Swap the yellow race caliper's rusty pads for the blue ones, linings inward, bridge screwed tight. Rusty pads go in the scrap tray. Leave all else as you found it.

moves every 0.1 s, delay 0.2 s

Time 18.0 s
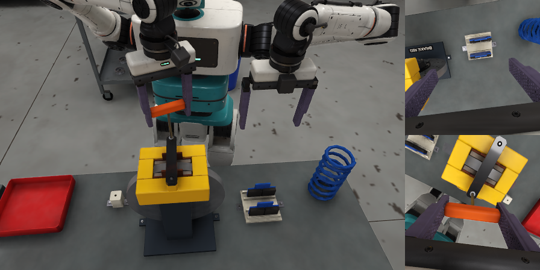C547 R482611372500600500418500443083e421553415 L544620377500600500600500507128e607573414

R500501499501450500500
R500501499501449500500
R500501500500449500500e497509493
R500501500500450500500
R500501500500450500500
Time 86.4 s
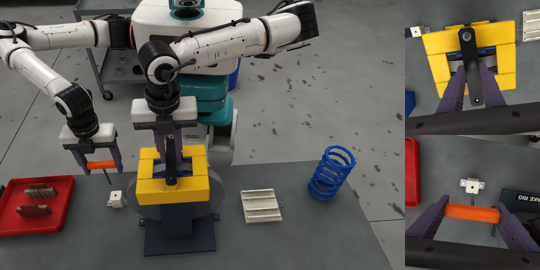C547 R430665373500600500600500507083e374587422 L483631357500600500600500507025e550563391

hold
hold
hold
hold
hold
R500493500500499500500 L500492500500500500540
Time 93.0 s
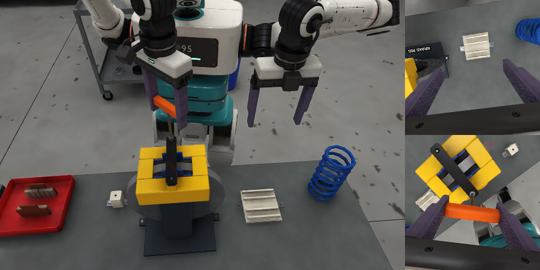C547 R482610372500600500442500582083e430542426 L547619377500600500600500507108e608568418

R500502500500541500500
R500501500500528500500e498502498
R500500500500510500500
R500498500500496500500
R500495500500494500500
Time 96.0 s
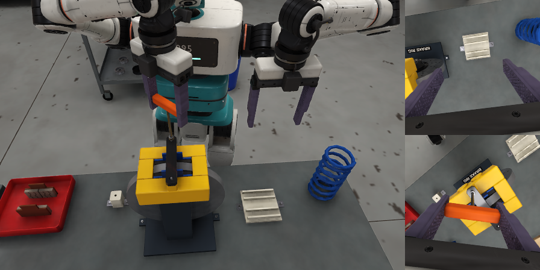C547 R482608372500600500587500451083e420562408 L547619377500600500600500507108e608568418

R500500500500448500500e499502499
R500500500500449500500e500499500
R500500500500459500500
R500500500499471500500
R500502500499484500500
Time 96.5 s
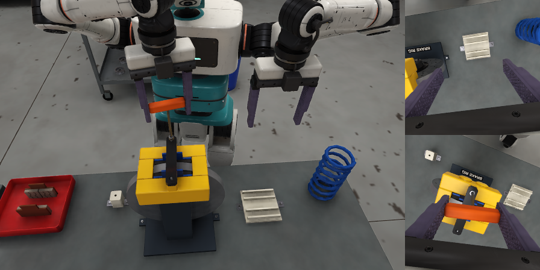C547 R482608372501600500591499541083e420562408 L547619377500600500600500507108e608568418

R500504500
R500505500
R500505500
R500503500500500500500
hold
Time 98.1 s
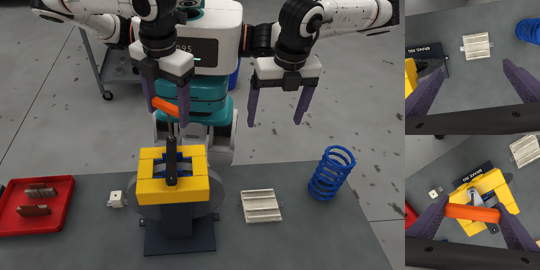C547 R482610372500600500570500429083e420556413 L547619377500600500600500507108e608568418

R500502500500554500500
R500502500500554500500e507488511
R500502499500554500500
R500502500500554501500
R500502500500554501500e510488512
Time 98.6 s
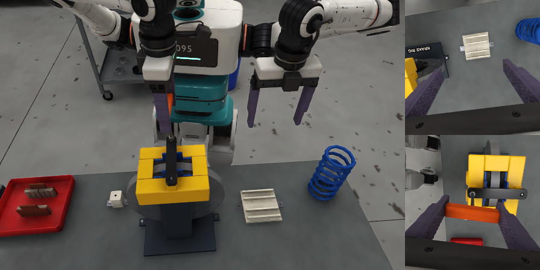C547 R482610372500600500475500403083e423549418 L547619377500600500600500507108e608568418

R500502500500554500500
R500502500500554500500
R500502500500554500500e513489513
R500502500500554500500e511492510
R500502500500554501500e506496505
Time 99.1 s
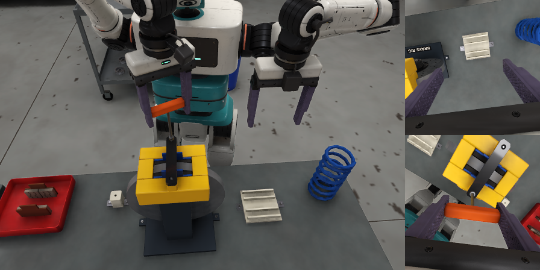C547 R482610372501600500404501471083e429543425 L547619377500600500600500507108e608568418

R500502500500553500500e503499501
R500502500500553500500e500500500
R500502500500554500500e500500499
R500502500500554500500e501500500
R500502500500554500500e499501499
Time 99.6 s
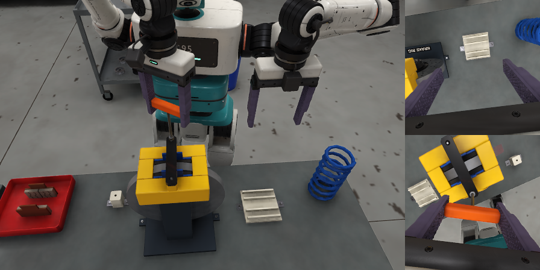C547 R482610372500600500425500566083e430542426 L547619377500600500600500507108e608568418

R500502500500552500500e499501498
R500502500501542500500
R500501500500530500500
R500500500500512500500
R500498500500497500500
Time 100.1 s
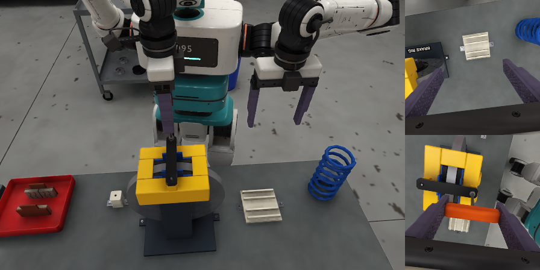C547 R482610372500600500500500600083e431542427 L547619377500600500600500507108e608568418

R500495500500494500500
R500494500500496500500
R500496500500489500500
R500499500500477500500
R500500500500463500500
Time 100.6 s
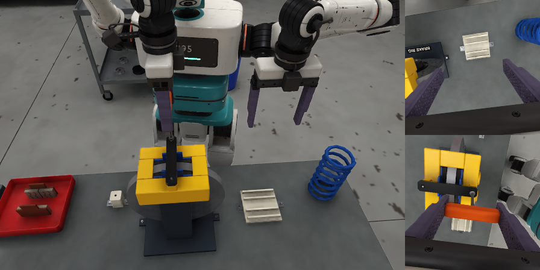C547 R482608372500600500489500599083e430542426 L547619377500600500600500507108e608568418

R500500500500453500500
R500500500500449500500
R500500500500449500500e492509490
R499500499500449500500e495506493
R500500500500448500500
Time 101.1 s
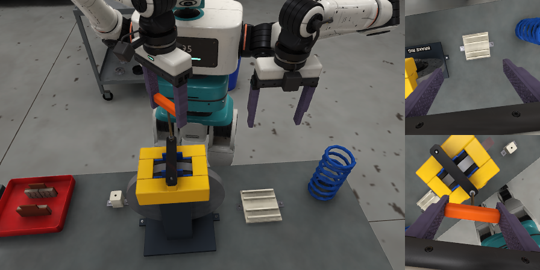C547 R482608372500600500417500556083e425547420 L547619377500600500600500507108e608568418

R501500500500448500500
R500501500500448500500
R500500500500448500500e495509492
R500500500500448500500
R500500500500448500500
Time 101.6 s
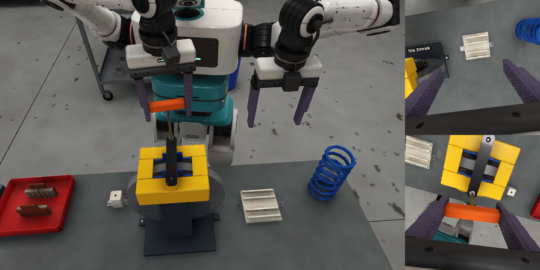C547 R482608372500600500408500460083e422552415 L547619377500600500600500507108e608568418

R500500500500448500500
R500500500500448500500
R500500500500448500500e498509493
R500500500500448500500
R500500501500448500500
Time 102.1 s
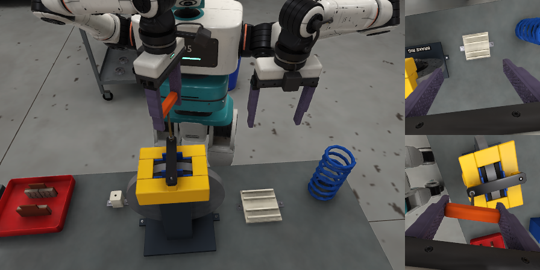C547 R482608372500600500485500401083e420558410 L547619377500600500600500507108e608568418

R500500501500448501500
R500500500500448501500e501503498
R500500500500448500500e501499500
R501499500500448500500e500498501
R500500500500447500500e500500500
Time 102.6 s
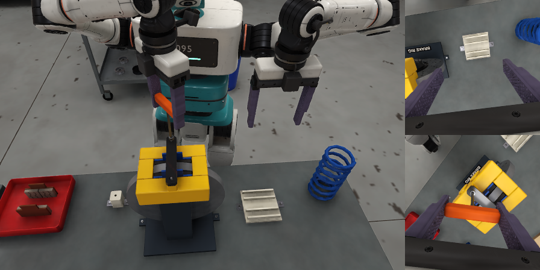C547 R482608372500600500575500434083e419562408 L547619377500600500600500507108e608568418

R500500500500447500500e500502499
R499500500500448500500e500500500
R500500500500450501500
R500500500500459501500
R500501500500471500500
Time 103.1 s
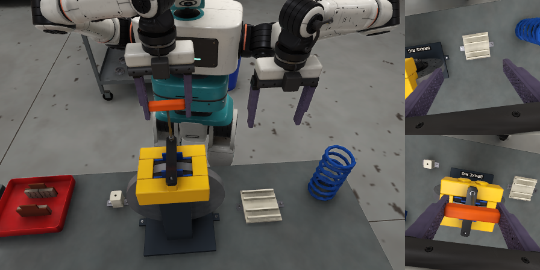C547 R482608372500600500596500528083e420563407 L547619377500600500600500507108e608568418

R500502500500484500500
R500504500
R500505500e498499501
R500505500
hold
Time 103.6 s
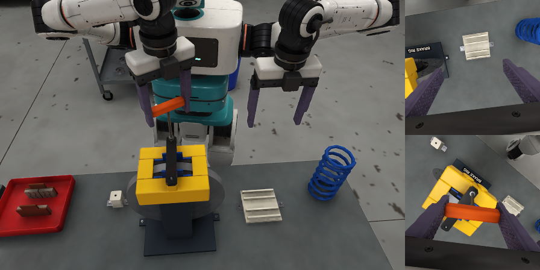C547 R482610372500600500584500554083e419565406 L547619377500600500600500507108e608568418

R500502500500500500500
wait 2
R500502500500511500500
R500502500500525500500
R500502500500538500500
R500502500500548500500e501490507
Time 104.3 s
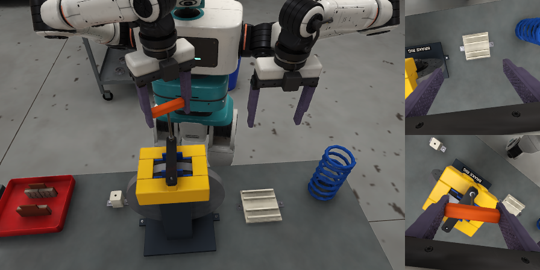C547 R482610372500600500590500543083e419564407 L547619377500600500600500507108e608568418

R500502500500553500500
R500502500500554500500
R500502500500554500500e503488508
R500502499500554500500
R500502499500554500500
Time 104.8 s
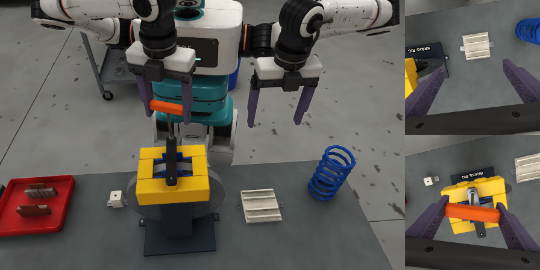C547 R482610372500600500588500453083e419558411 L547619377500600500600500507108e608568418

R500502499500553500500e505488509
R500502500500553500500
R500502500500554501500
R500502500500554501500e507488511
R500502500500553500500
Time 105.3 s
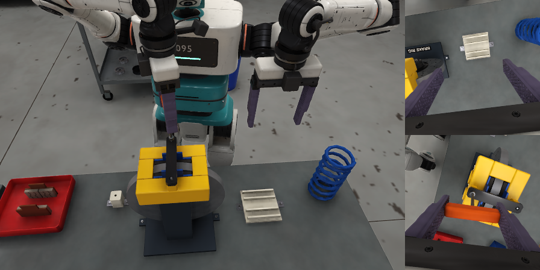C547 R482610372500600500506500400083e422552416 L547619377500600500600500507108e608568418

R500502500500553500500
R500502500500554500500e510488512
R500502500500554501500
R500502500500553501500
R500502500500553500500e511489513
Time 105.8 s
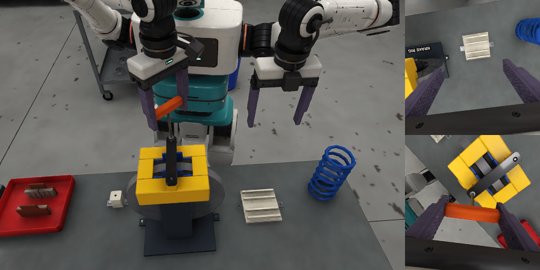C547 R482610372500600500417500444083e426546422 L547619377500600500600500507108e608568418

R499502500500553500500e509492510
R500502500500553501500e505497505
R500502500500553501500e502499501
R500502500500553500500e500500500
R499502500500553500500e499500500
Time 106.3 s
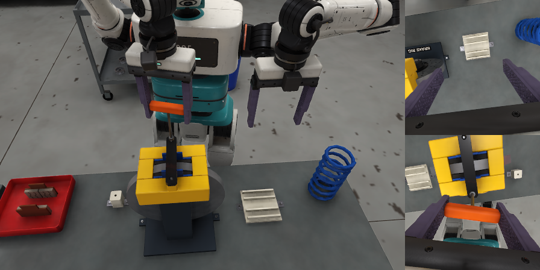C547 R482610372500600500409500541083e430542426 L547619377500600500600500507108e608568418

R500502500500553500500e500500501
R500502500500552500500e501500501
R500502500500542500500e501500500
R500502500500529500500e498501498
R500500500500511500500
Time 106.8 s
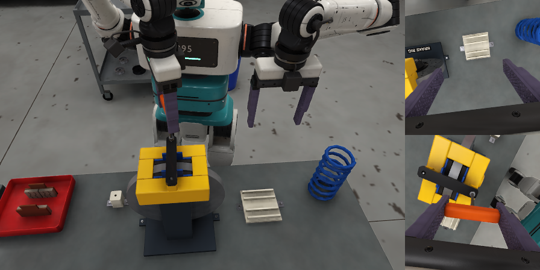C547 R482610372500600500485500599083e430542426 L547619377500600500600500507108e608568418

R500498500501496500500
R500496500500494500500
R500495500500496500500
R500496500500488500500
R500499500500477500500
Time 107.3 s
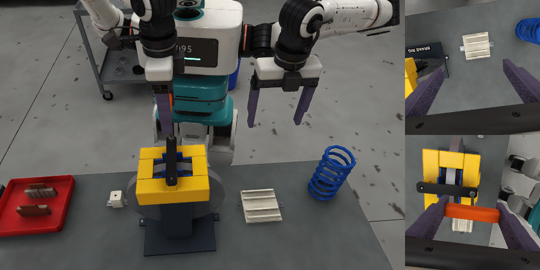C547 R482609372500600500496500600083e429543425 L547619377500600500600500507108e608568418

R500500500500464500500
R500500500500453500500
R500500500500449500500
R500499500500448500500e494507492
R500500500500448500500
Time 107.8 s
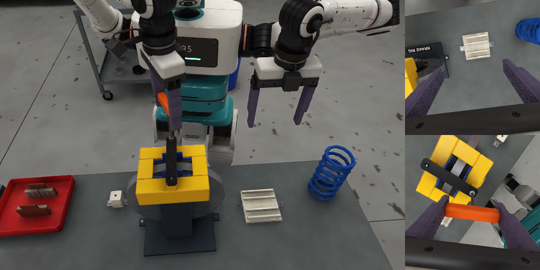C547 R482608372500600500437500578083e425547420 L547619377500600500600500507108e608568418

R500500500500448500500
R500500500500448500500e495510491
R500500499500448500500
R500500500500448500500
R500500500500448500500
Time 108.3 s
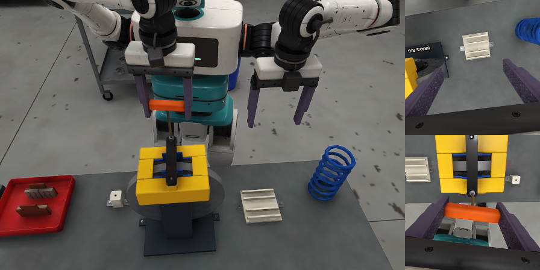C547 R482608372500600500401500488083e422553415 L547619377500600500600500507108e608568418

R500500500500448500500
R500500500500448500500e497509493
R500500500500448500500
R500500501500448500500
R501500500500448500500
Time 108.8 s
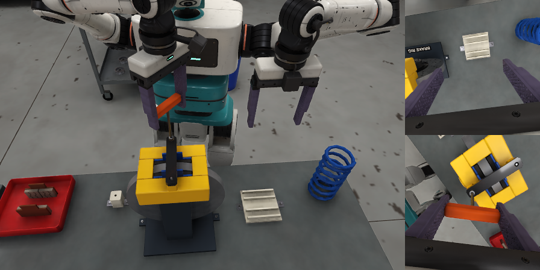C547 R482608372500600500457500410083e420559410 L547619377500600500600500507108e608568418

R500500500500448500500
R500500500500448500500e500503498
R500500500500448501500e501498501
R500500501500448501500e501500499
R500501500500448500500e500500500
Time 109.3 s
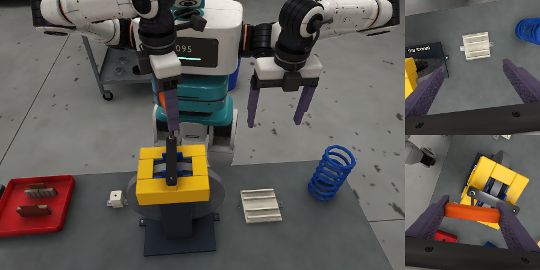C547 R482608372500600500553500415083e420562408 L547619377500600500600500507108e608568418

R500500500500448500500e499500500
R500499500500448500500e500499501
R500500500500448500500
R500500500500449500500e500499501
R500500500500459500500
